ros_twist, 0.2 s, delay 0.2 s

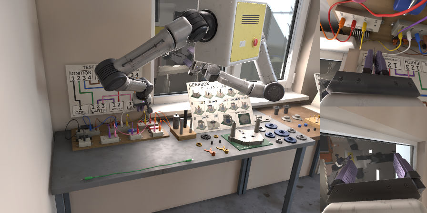R 283 -63 1185, 85 20 48, -52 38 76, 94. L 399 199 901, 46 -22 -86, 43 90 0, 9. Base. Camera -616 1082 1411, 65 -67 -35, -71 -70 3

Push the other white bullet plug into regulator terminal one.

right_twist: {linear: {x: 0.000, y: 0.000, z: 0.000}, angular: {x: 0.00, y: 0.00, z: 0.00}}
right_gripper: {position: 0.094}
left_twist: {linear: {x: -0.012, y: 0.002, z: -0.082}, angular: {x: -0.04, y: -0.12, z: 0.00}}
left_gripper: {position: 0.000}
cmd_vel: {linear: {x: 0.000, y: 0.000}, angular: {z: 0.00}}
